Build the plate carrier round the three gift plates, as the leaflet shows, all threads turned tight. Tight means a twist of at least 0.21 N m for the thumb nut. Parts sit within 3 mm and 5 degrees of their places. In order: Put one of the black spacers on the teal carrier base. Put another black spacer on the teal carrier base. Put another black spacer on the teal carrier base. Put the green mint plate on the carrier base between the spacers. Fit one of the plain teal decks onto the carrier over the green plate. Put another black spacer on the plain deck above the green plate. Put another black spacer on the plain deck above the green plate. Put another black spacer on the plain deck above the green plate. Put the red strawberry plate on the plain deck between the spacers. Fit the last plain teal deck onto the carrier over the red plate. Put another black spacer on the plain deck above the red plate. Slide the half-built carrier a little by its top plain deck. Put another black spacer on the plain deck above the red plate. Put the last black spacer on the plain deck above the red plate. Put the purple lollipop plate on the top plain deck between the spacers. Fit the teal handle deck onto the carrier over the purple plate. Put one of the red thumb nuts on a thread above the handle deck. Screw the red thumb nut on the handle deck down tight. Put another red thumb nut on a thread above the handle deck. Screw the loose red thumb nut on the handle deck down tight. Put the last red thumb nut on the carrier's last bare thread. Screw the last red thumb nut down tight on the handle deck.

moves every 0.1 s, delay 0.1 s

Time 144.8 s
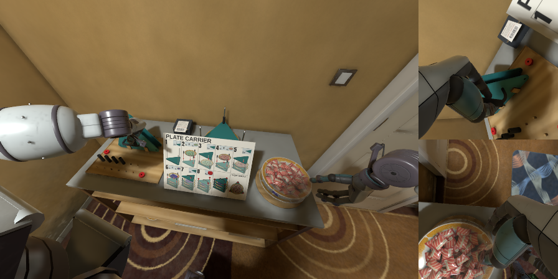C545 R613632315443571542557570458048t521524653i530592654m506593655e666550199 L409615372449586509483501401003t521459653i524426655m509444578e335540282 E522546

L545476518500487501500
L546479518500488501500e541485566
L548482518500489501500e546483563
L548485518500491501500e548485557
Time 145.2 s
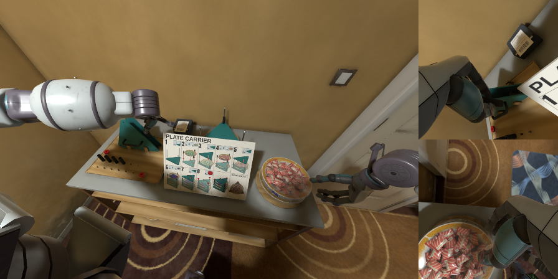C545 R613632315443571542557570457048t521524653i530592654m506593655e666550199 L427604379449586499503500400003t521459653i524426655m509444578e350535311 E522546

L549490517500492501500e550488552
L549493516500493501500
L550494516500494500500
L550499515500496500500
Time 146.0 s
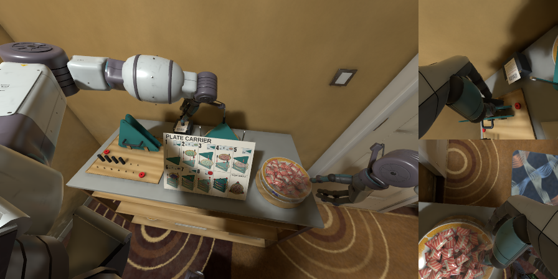C545 R613632315443571542557570457048t521524653i530592654m506593655e666550199 L470600392448585489521500402003t521459653i524426655m509444578e394528348 E522546

L540506510e543488516
L528504507
L516502505500500499500
L507500503
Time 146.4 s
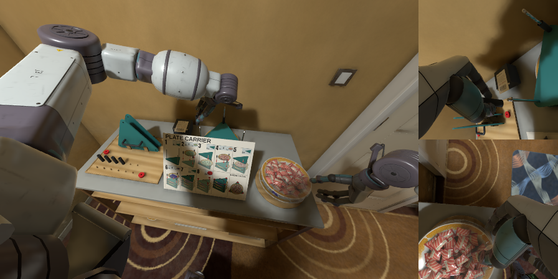C545 R613632314443571542557570457048t521524653i530592654m506593655e665550199 L487603396448585489521501402003t521459653i524426655m509444578e412522355 E522546

hold
hold
hold
hold
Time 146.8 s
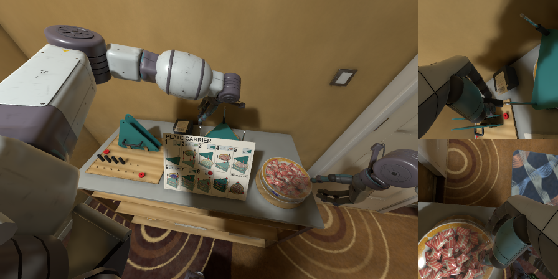C545 R613631315443571542557570458048t521524653i530592654m506593655e666550199 L489603397449585489522501402003t521459653i524426655m509444578e414522356 E522546

L501502500503500500500t503492498
L501505499505500500500
L500507498504500501500
L500507498503500501500
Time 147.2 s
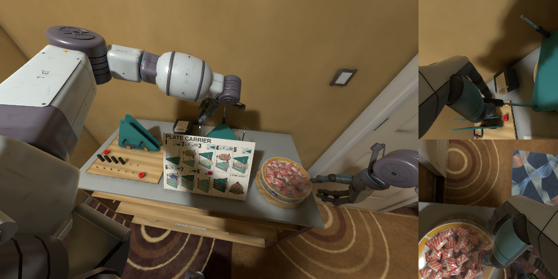C545 R613632315443571542557570458048t521524653i530592654m506593655e666550199 L489604397449586492522504402003t522459653i524426655m509444578e414523356 E522546

L501508499
L500509500
L500514500
L500522500e505508502
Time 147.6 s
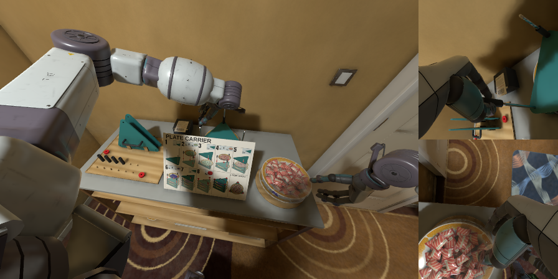C545 R613632315443571542557570458048t521524653i530592654m506593655e665550199 L489607397448585495522507403003t523459653i524426655m509444578e415525357 E522546

L500533500e507513502
L500541500501500500500e508519503
L500546500e509523503
L500545500t500492498e509523503
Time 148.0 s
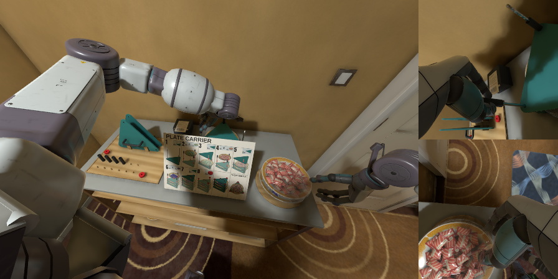C545 R613632315443571542557570458048t521524653i530592654m506593655e666550199 L490620397448585495522507403003t523459653i524426655m509444578e419531358 E522546

L501533501
L500525499
L500516500
L500511500
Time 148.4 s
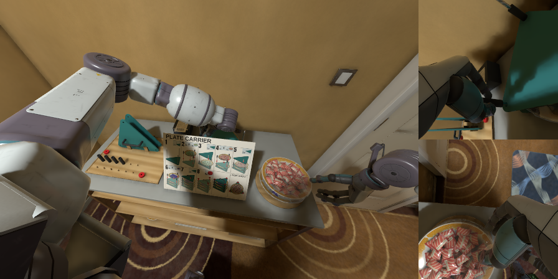C546 R613632315443571542557570458048t521524653i530592654m506593655e666550199 L490636397448585495522508403003t522458653i524426655m509444578e422539359 E522546

L500506500
hold
hold
hold
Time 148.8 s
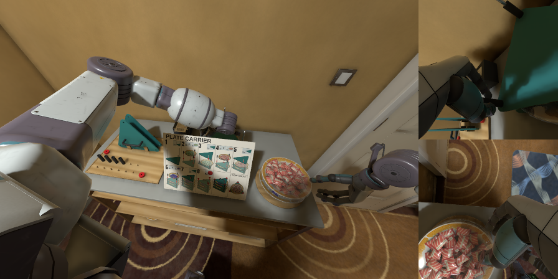C545 R613632315443571542557570458048t521524653i530592654m506593655e666550199 L490639397448585495522508403003t522458653i524426655m509444578e422541359 E522546

Lt500505500i499497500
Lt500504500
hold
Lt500505500i500497500
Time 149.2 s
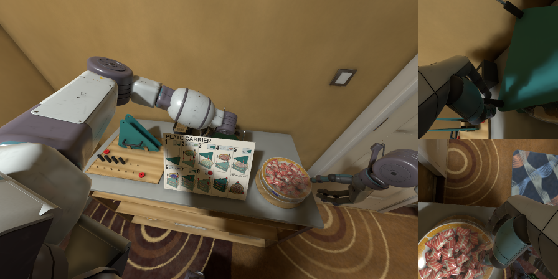C545 R613632315443571542557570458048t521524653i530592654m506593655e666550199 L490639397448585495522508403008t521462653i524424655m509444578e422541359 E522546

Lt499506500i501497500
Lt499504500
Li501497500
Li501497500
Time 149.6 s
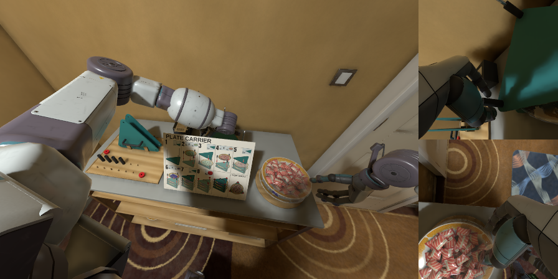C545 R613632315443571542557570458048t521524653i530592654m506593655e666550199 L490639397448585495522508403014t521467653i524421655m509444578e422541359 E522546

Li501497500
Li501497500
Li501498500
Li502499500
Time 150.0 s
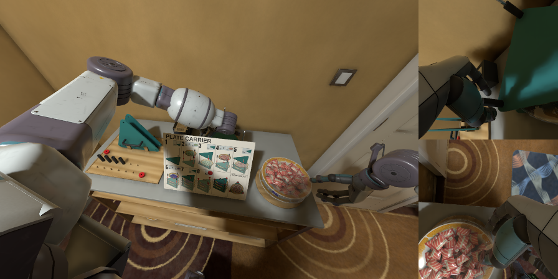C545 R613632315443571542557570458048t521524653i530592654m506593655e666550199 L490639397448585495522508403016t521467653i526417655m509444578e422541359 E522546

hold
L500494500
L500486500i502500500
L500472500e495483499
L500461500e493477498
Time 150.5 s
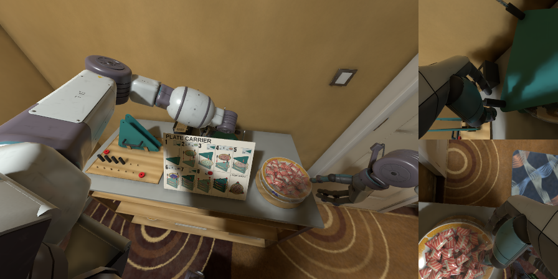C545 R613632315443571542557570458048t521524653i530592654m506593655e665550199 L490636397448585495522508403016t521467653i528417655m509444578e421540358 E522546

L500452500i501500500e491474497
L498451499e489474496
L491452498499501500500e482475494
L481457497499502501500e473478490
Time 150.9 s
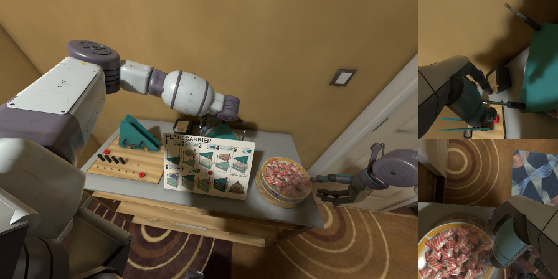C545 R613632315443571542557570458048t521524653i530592654m506593655e666550199 L489617397448586496521508403016t521467653i530417655m509444578e417529358 E522546

L466474493499504501500e461486485
L454489491499505500500e450493480
L447500489499506500500e443500475
L447501490499507500500e444502471
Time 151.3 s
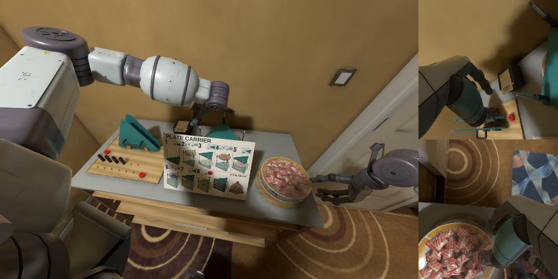C545 R613632315443571542557571458048t521524653i530592654m506593655e665550199 L476605394448585498516507401016t521467653i530417655m509444578e400523351 E522546

L448499490500506501500e444502467
L449501489499506501500e445506464
L449502489499506500500e445509459
L448501489499507500500e444512452
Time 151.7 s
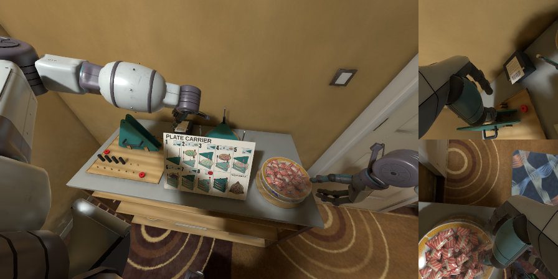C545 R613632315443571542557570458048t521524653i530592654m506593655e666550199 L453605390447585503505506400016t521467653i530417655m509444578e376524336 E522546

L448503489500507500500e446517447
L448507488500508500500e449521442
L449512488499509500500e452526437
L450513488499510500500
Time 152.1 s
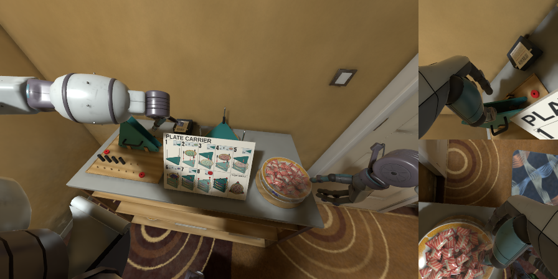C545 R613632315443571542557570458048t521524653i530592654m506593655e666550199 L430607385448585508494506400016t521467653i530417655m509444578e353531314 E522546

L451517488499511501500
L452520487499511500500
L454524487499512500500
L455527487500513500500
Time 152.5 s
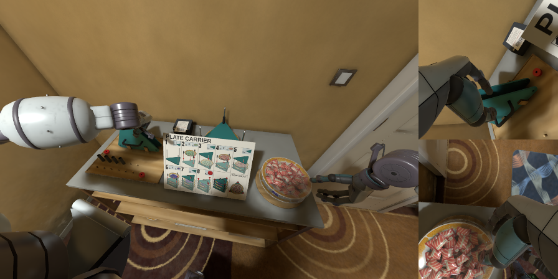C545 R613632315443571542557570458048t521524653i530592654m506593655e666550199 L409614380449585514478503402016t521467653i530417655m509444578e336541285 E522546

L457531487500514500500e485511436
L460533487499515499500e490507443
L462536488499515499500e494503453
L464538488499515499500e496498462
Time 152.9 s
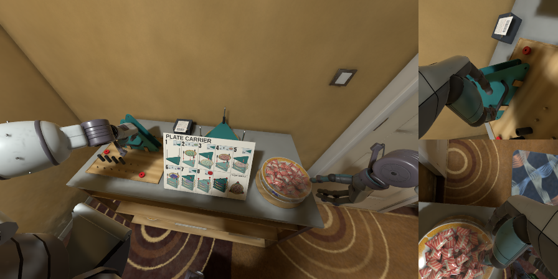C545 R613632315443571542557571458048t521524653i530592654m506593655e666550199 L391627375452585524459502409016t521467653i530417655m509444578e330546258 E522546

L468538489499514499500e498496473
L473534490499513499500
L481525493499509500500
L489515496500506500500
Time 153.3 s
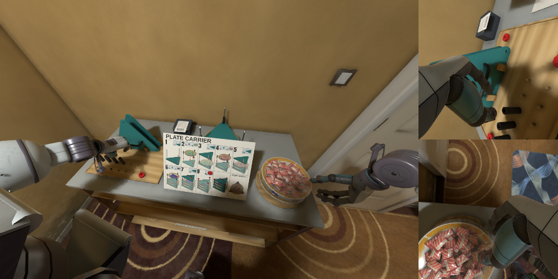C545 R613632314443571542557570457048t521524653i530592654m506593655e666550199 L377642370458585532440501420016t521467653i530417655m509444578e329544246 E522546

L496508498
L498503500
hold
hold
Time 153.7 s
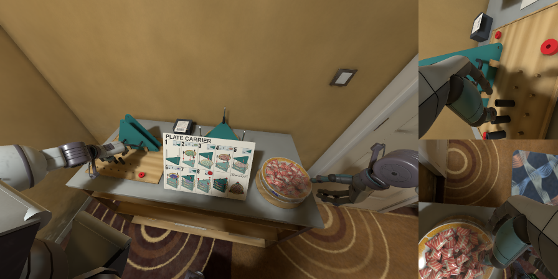C545 R613631315443571542557570458048t521524653i530592654m506593655e666550199 L374647369460585534436501423016t521467653i530417655m509444578e329543245 E522546

hold
L500505500t501499500i493501500m499501515
L500511500499501499500t501498500m499502514
L500517500t501500500i495499500m500500511
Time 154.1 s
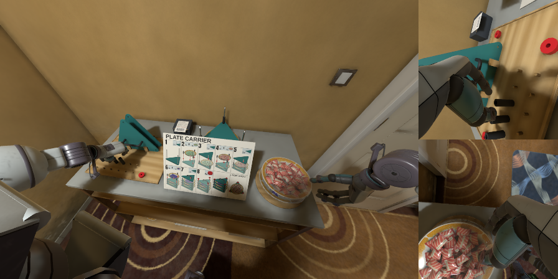C545 R613632315443571542557570458048t521524653i530592654m506593655e665550199 L374648369460585534436501423015t521467653i526417655m509446586e329543245 E522546

L500521500i498500500
L500519500t500500501
L501513499i500501500m500500501
L500506499
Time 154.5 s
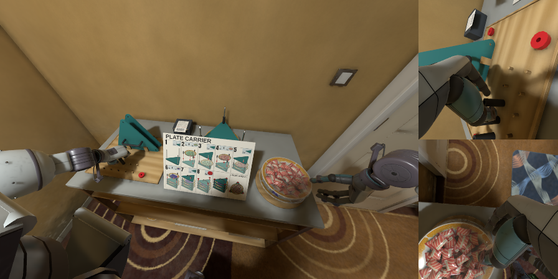C546 R613632315443571542557570458048t521524653i530592654m506593655e666550198 L374656369461586534436500424015t521467653i523417655m509445592e329546248 E522546

hold
hold
hold
Lt500497500i500502500
Lt500493499i500505500
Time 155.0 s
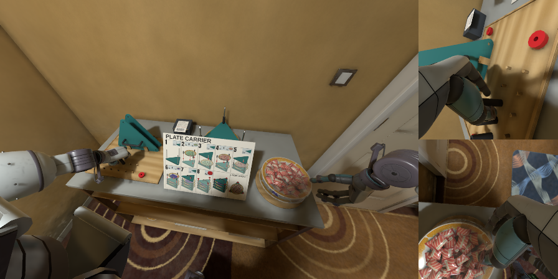C545 R613632315443571542557570458048t521524653i530592654m506593655e666550199 L374657369461586534435501424014t521466654i523417655m509446593e329547249 E522546

Li500505500
Lt500494500i501506500
Li501506500
Lt500497500i501505500
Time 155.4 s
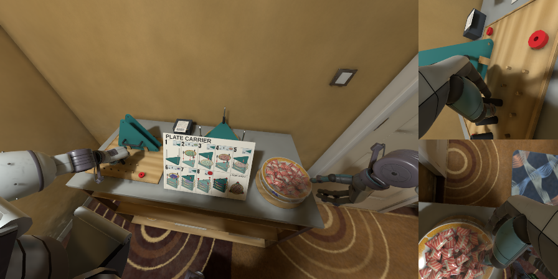C545 R613632315443571542557570458048t521524653i530592654m506593655e666550199 L374657369461586534435501424004t522459653i524423655m509446593e329547249 E522546

Lt500499499i500502499
Lt500495498i500504498m500500498
Lt501491497i501508497m500501496
Lt501490497
